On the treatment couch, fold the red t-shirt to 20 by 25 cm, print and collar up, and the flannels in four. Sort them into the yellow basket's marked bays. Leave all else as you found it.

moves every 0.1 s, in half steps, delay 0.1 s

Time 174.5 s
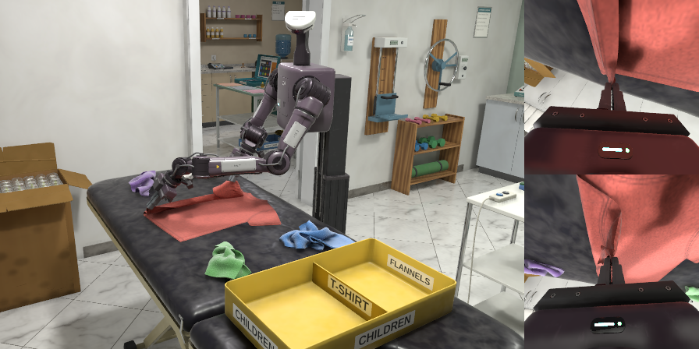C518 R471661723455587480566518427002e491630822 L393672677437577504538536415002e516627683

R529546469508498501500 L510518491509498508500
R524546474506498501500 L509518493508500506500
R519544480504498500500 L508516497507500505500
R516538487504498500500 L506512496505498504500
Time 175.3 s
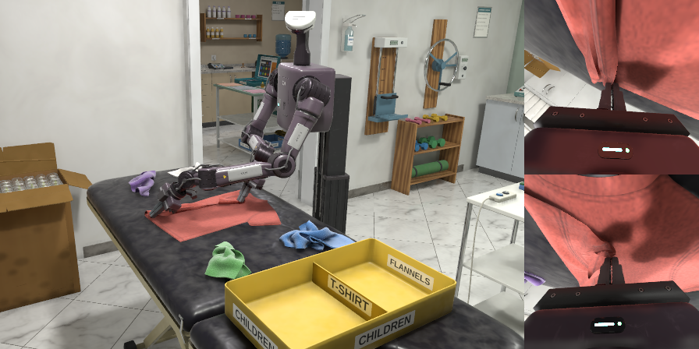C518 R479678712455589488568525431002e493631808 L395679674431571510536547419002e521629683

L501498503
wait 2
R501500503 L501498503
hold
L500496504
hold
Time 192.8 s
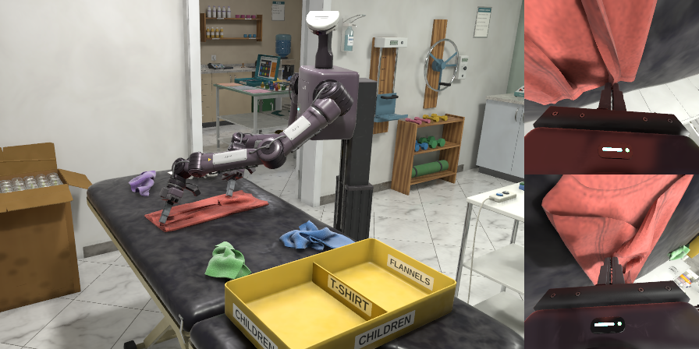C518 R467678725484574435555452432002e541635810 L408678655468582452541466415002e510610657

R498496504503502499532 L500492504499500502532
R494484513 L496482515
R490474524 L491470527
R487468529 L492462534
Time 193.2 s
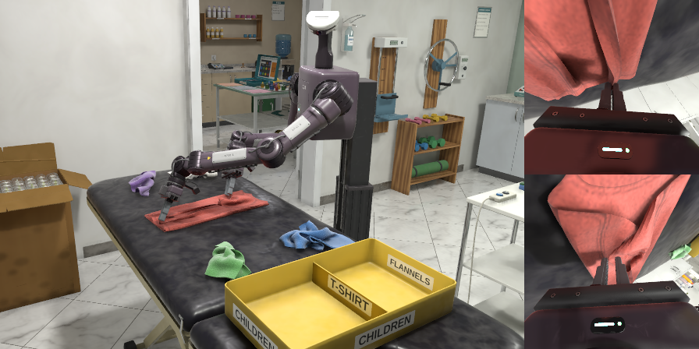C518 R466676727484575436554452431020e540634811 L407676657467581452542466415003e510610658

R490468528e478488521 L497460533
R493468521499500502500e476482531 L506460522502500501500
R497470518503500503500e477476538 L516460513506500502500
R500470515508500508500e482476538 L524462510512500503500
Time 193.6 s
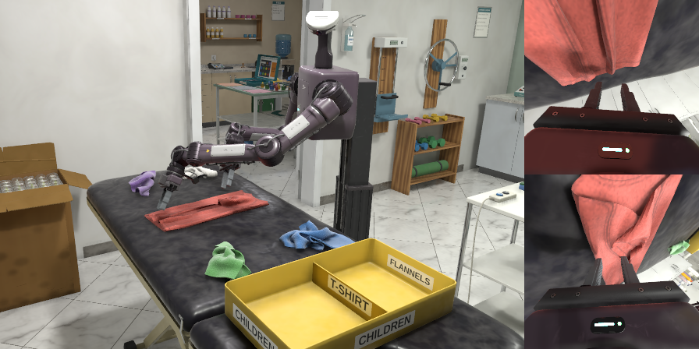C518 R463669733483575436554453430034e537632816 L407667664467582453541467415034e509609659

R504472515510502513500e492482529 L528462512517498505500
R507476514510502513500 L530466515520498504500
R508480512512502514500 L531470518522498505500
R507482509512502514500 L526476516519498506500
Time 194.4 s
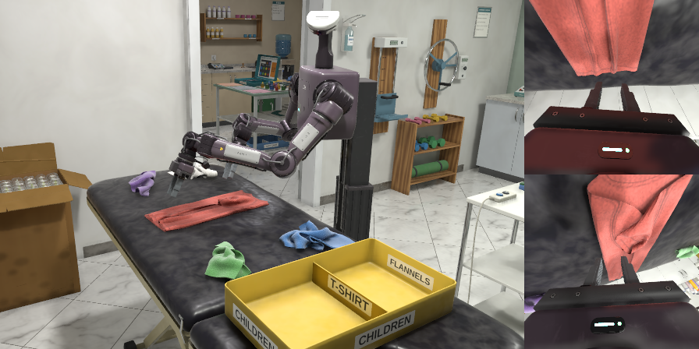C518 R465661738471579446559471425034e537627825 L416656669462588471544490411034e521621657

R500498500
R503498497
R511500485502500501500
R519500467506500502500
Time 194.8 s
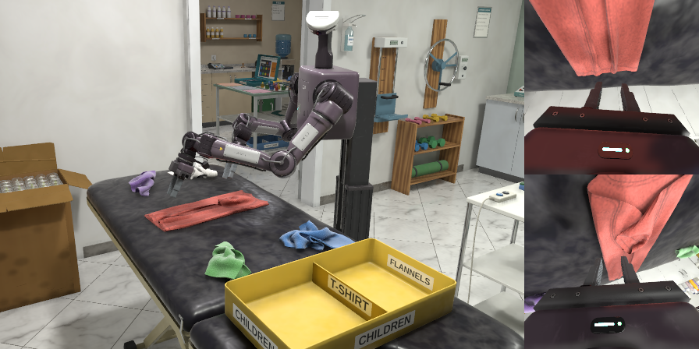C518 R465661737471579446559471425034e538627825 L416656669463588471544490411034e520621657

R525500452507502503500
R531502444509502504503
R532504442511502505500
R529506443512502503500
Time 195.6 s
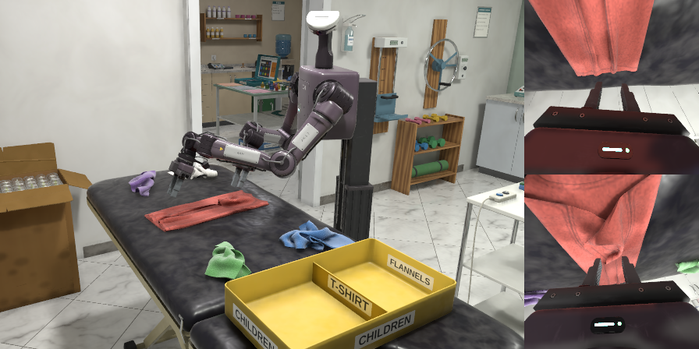C518 R475665715466586462556486419037e534634808 L416656669463588471544490411034e520621657

R503544467516504487500 L503498499
R499544482512500488500
R498540495509500489500
R498532499507500490500
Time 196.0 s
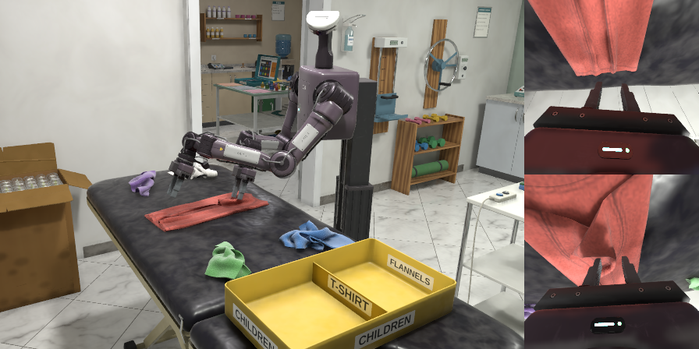C518 R476675708473592472553490416037e532637794 L416656669463588471544490411034e521621657

R500516500502498494500
hold
hold
hold
hold
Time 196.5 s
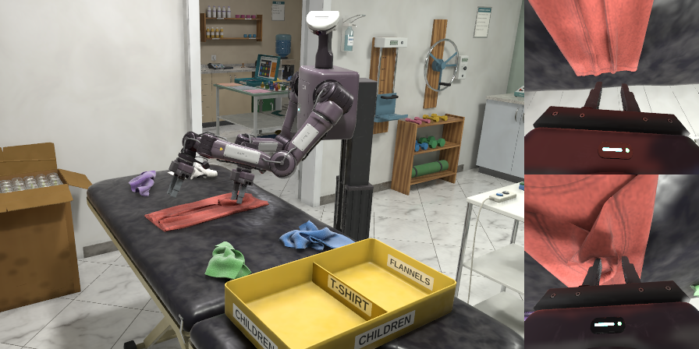C518 R475678708477594474553490416037e531637791 L416656669463588471544490411034e521621657

R502500501
R502500501500500500463
hold
hold
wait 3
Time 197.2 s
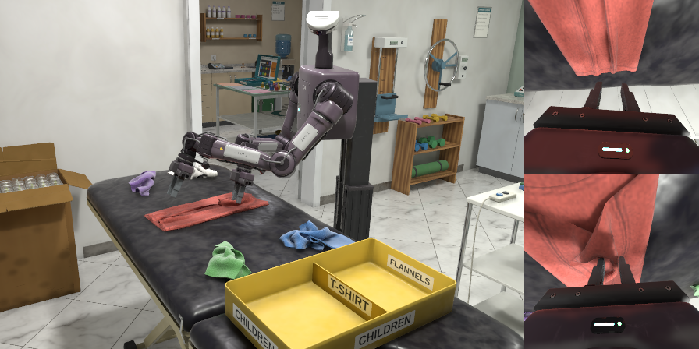C518 R475678708477594474554490416017e531637791 L416656669463588471544490411034e521621657

hold
hold
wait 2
R497488507495500496500
R492478514490500493500e530508465
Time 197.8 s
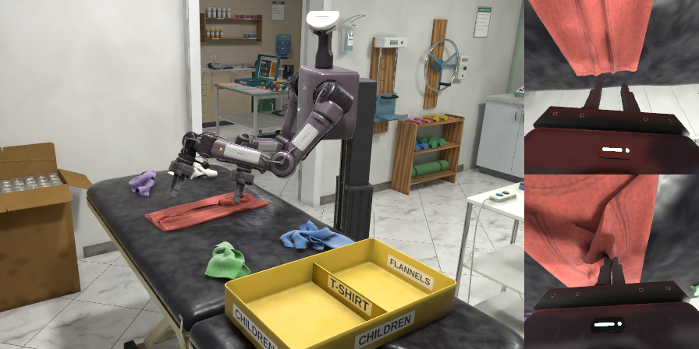C518 R475678708477594474554490416003e531637791 L416656669463588471544490411034e521621657

R487478520486502492500e530508461
R483482525482502490500e508502475
R481488529478502486500e461490535
R478494532477502483500e444482570
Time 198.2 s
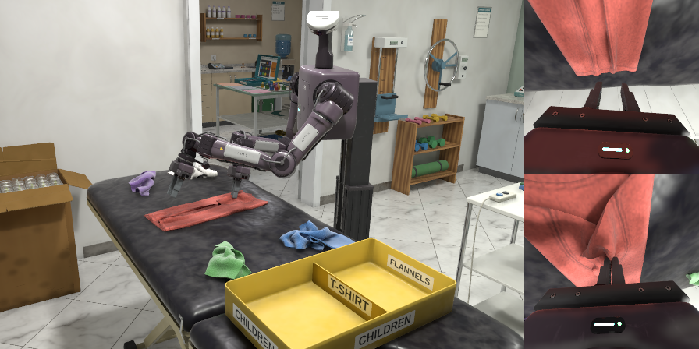C518 R472674712482592464552478417003e537639784 L416656669463588471544490411034e521621657

R480498531480500487500e464484554
R487496520482500490500e482492531
Re489496515
R501498503
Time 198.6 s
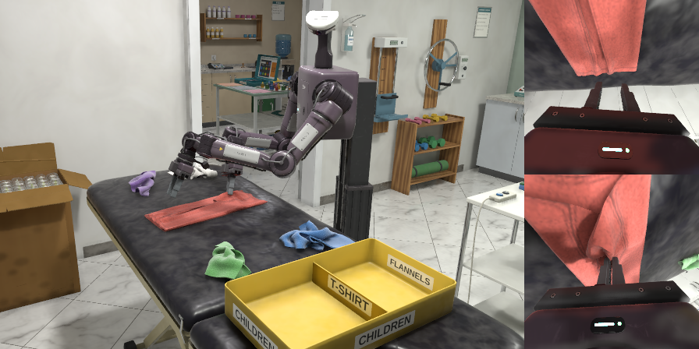C518 R468673718491586451548460422003e529636796 L415656669463588471544490411034e521621657

hold
hold
hold
R505508493
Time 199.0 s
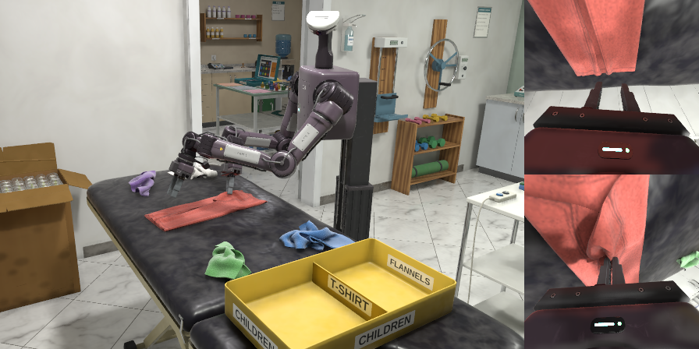C518 R468673718491586450548460422003e529636797 L416656669463588471544490411034e521621657

R509516489500500500518e499498506
R508512491e494496513
R506502496500500500527e490494513
R505486504e481490518 L502498501
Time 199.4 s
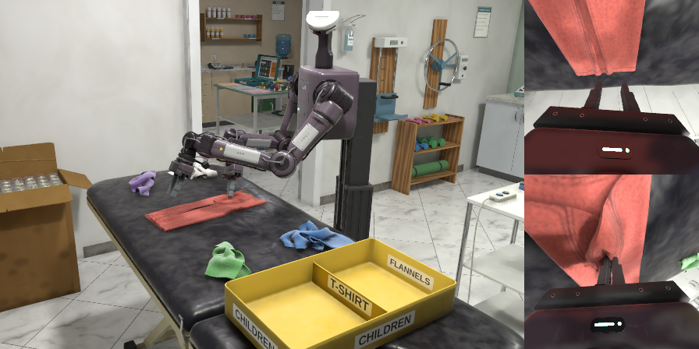C518 R469676716492586450548460422003e529635798 L416656669463588471544490411034e521621657

R503470512e473484528
R501466518500500504500e472482536
R505470519501498507500e478482541
R506472522504496515500e487480545
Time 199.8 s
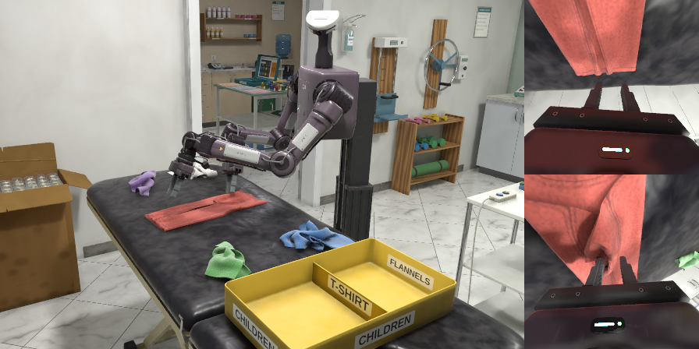C518 R469671718490586450548460422030e525633804 L416656669463588471544490411034e521621657

R505476524508496523500e495478548
R506482522509496525500e510484543
R507484520510496528500e522492535
R505488518509496525500
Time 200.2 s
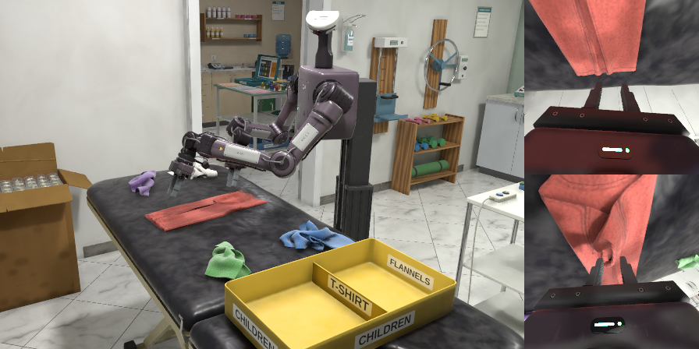C518 R470666723479586454556472422030e525628815 L416656669463588471544490411034e521621657

R505492513507496520500
R503494508503498512500
hold
hold
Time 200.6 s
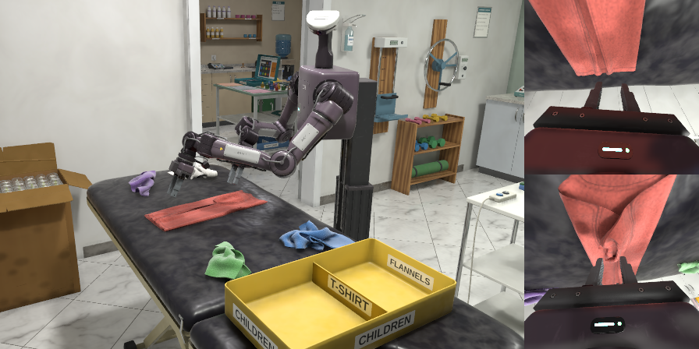C518 R470664727467584458561485422030e529627820 L416656669463588471544490411034e520621657

hold
R486518496509500499503
R474536495520498498500
R475542493523498497500
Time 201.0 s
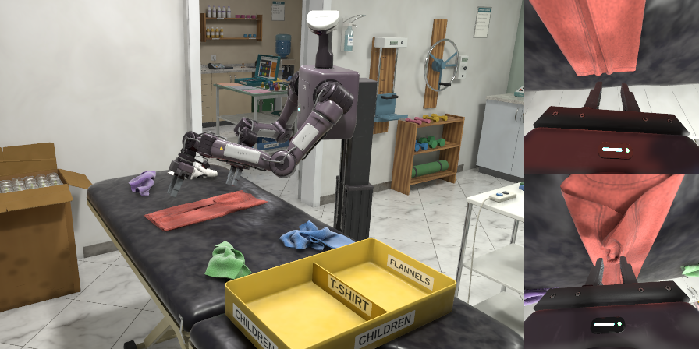C518 R468667726467586462561488422030e528628819 L416656669463588471544490411034e520621657

R481544494521498496500
R489546495520498493500
R495544496518500493500
R501528498511500496500
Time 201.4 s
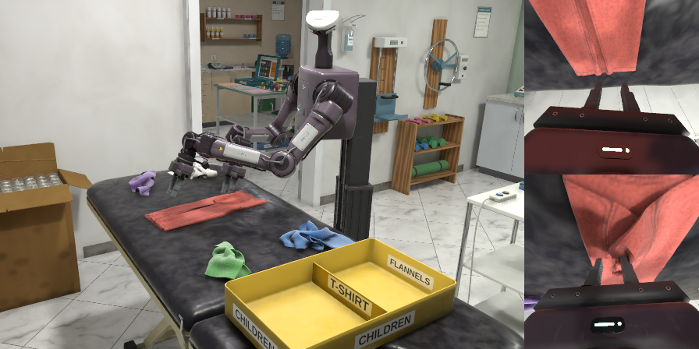C518 R464677725472593476562499422033e521629809 L416656669463588471544490411034e520621657

hold
hold
R502498501500500500497
hold
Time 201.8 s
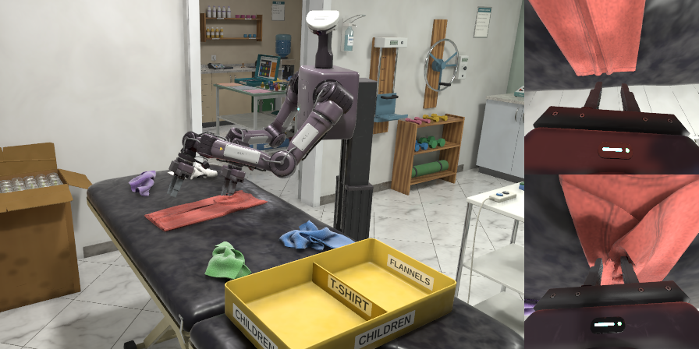C518 R464679725473594479562500422033e519630806 L416656669463588471544490411034e521621657

hold
hold
hold
R502498501500500500496
R501498503
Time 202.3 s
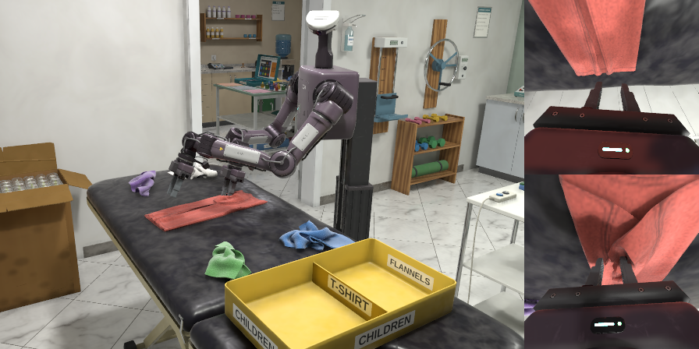C518 R464679725473594479562500422030e519630806 L416656669463588471544490411034e521621657

R499496502500502500494
R498496504
R498498504500500500493
R500498504
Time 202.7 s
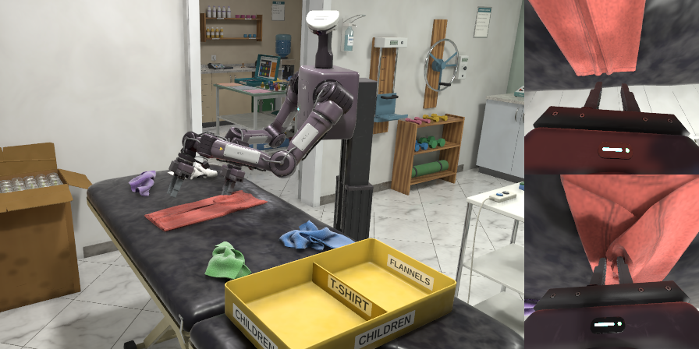C518 R463679725473594479561500421020e519630806 L416656669463588471544490411034e521621657

R500498504500500500496
R498498504
R498498506500500500495
R498498506
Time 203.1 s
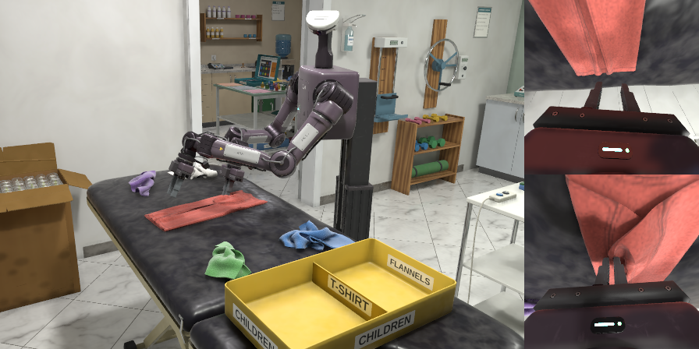C518 R463679726473594479562500421008e519629806 L416656669463588471544490411034e521621657

R498500504
hold
R502498501
R502498501
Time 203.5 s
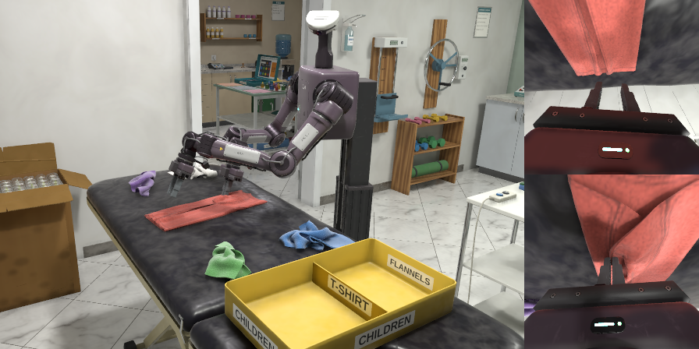C518 R462679727473594479562500421002e519629807 L416656669463588471544490411034e521621657

hold
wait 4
R505488498496500505500
R509474495491500511500
R514462493487500516500
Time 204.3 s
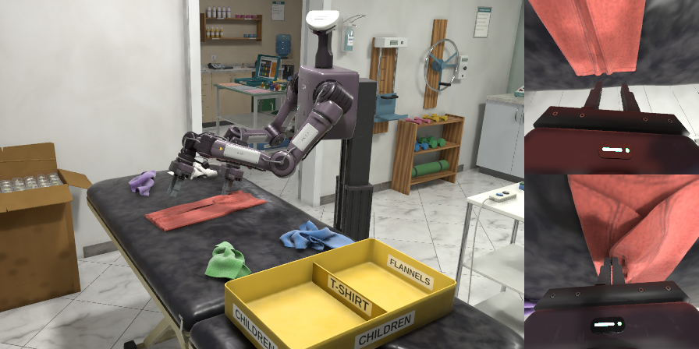C518 R462678727472593478562500421002e519629808 L416656669463588471544490411034e521621657

R518456488486500518500
R520454485485500520500
R521456481486500518500
R523458477486500518500
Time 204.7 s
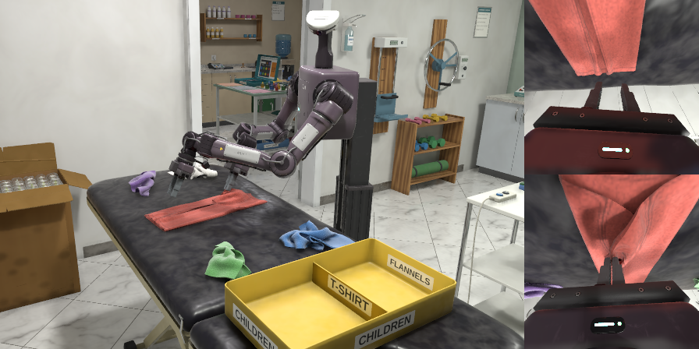C518 R466669724460586469561500421002e524627818 L416656669463588471544490411034e521621657

R523460477487498516500
R519468482491500511500
R514480487492500508500
R508490492
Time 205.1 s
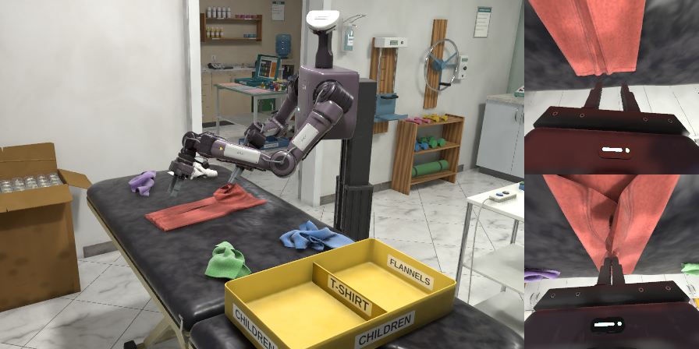C518 R470661720451578461562500421002e524622825 L416656669463588471544490411034e520621657

R503496497499500502500
hold
hold
hold
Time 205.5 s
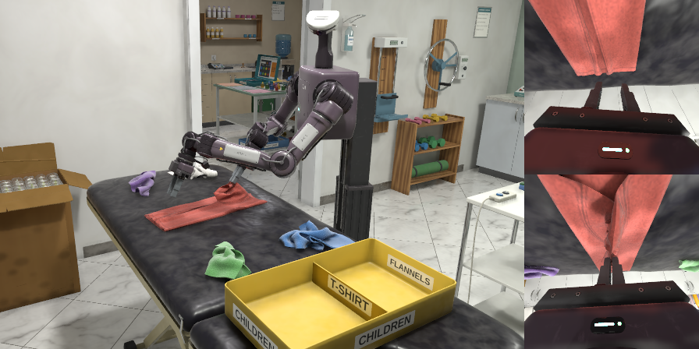C518 R471660719450577460562500421002e523621826 L416656669463588471544490411034e520621657

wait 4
R508488491495500502500
R516478483490498502500
R522468475487496505500
R527462468482496505500
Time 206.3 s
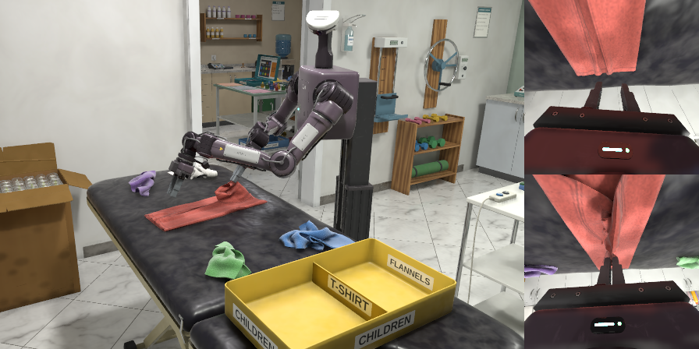C518 R472658717449575457562498422002e523620827 L416656669463588471544490411034e520621657

R528460464482496505500
R531462463482494507500
R532464461482494507500
R532466461483496508500e482498490
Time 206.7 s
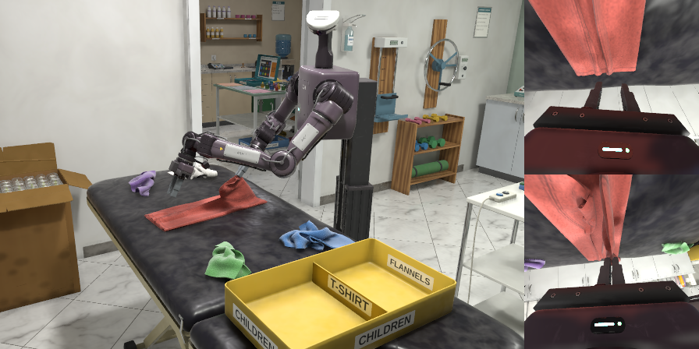C518 R478649710448566446565490425002e521619828 L416656669463588471544490411034e520621657

R535470459484496506500
R534476460489496506500
R535490459495494502500
R533504460500494500500
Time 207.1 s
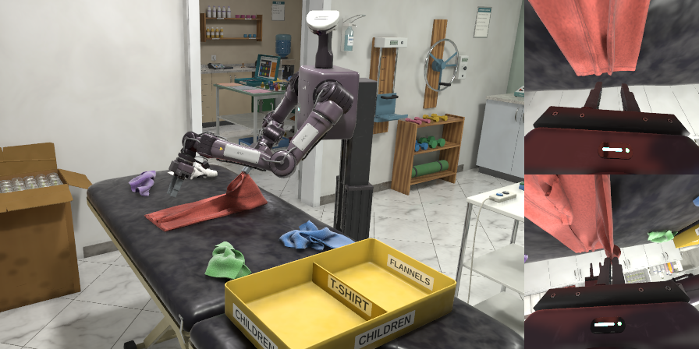C518 R485643701447557438568485429002e518620825 L416656669463588471544490411034e520621657

R531516463504494495500
R529522467505494493500
R524524474508494492500
R521520483507496494500
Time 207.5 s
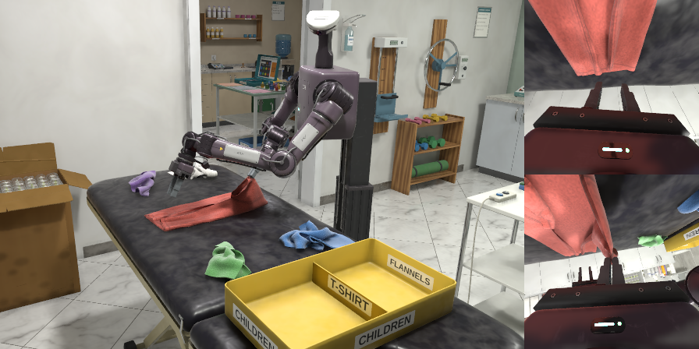C518 R491646693451560436571485432002e518624817 L416656669463588471544490411034e520621657

R512510492503498497500
hold
hold
hold
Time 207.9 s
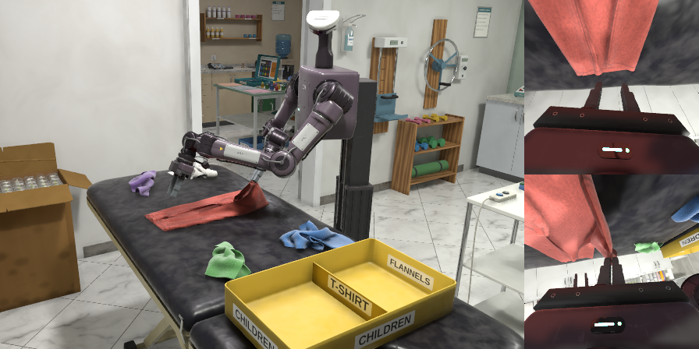C518 R493649690454563437572485432002e518626814 L416656669463588471544490411034e520621657

hold
hold
R504500500
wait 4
R502498501
R495494511497502501500
R485490524494506499500
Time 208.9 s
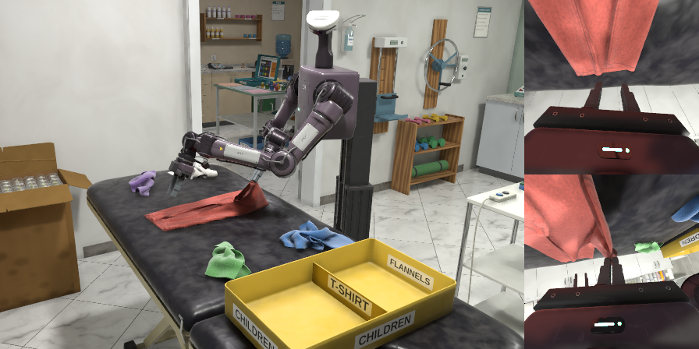C518 R493649691454563437572485432002e518626814 L416656669463588471544490411034e520621657

R475490537492508499500e511484540
R470490544490508498500
R468498545489506491500
R468510545492504483500
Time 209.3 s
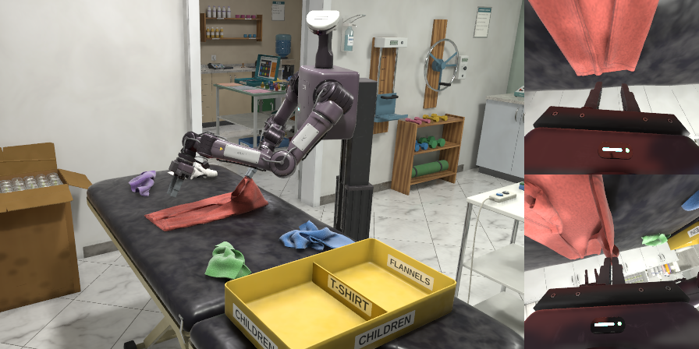C518 R486647699452560436568479430002e521623822 L416656669463588471544490411034e520621657

R468518545494502478500e505478533
R468524543496500474500e492476525
R472530540499496471500e482478516
R474534539499494471500
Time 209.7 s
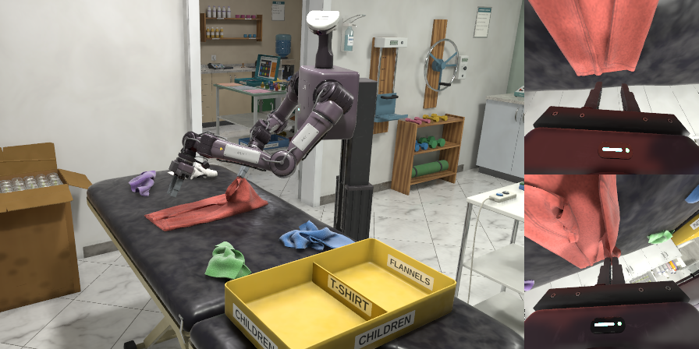C518 R479651708462564434562465430002e524618830 L416656669463588471544490411034e520621657

R476538535501490472500
R478540532501488472500
R479542528502490475500
R483546523501490477500
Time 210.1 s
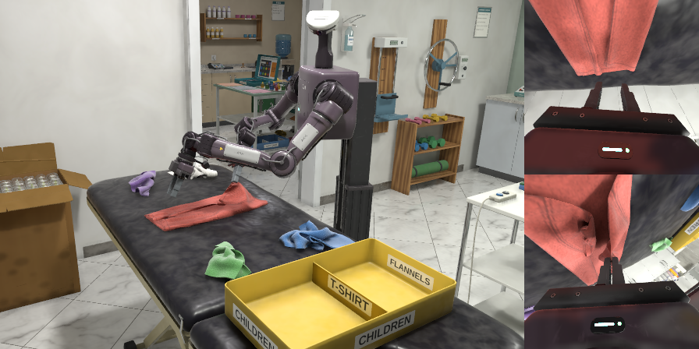C518 R473660716481571432558452434002e519614832 L416656669463588471544490411034e520621657

R488546519502490481500
R491542516502492486500
R495536511500494489500
R497526507501496494500
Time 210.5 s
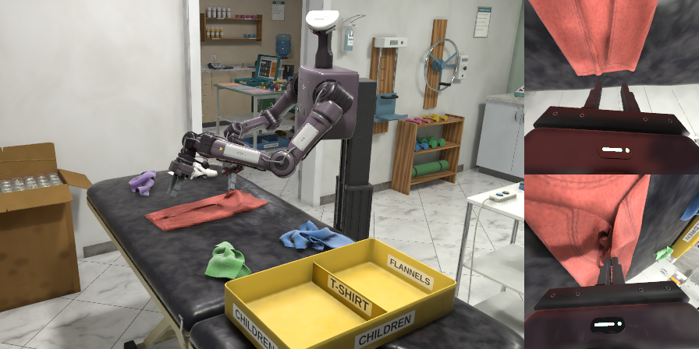C518 R470670720496573432555445438002e516614829 L416656669463588471544490411034e521621657

R498514504502498496500
hold
R503500499
hold
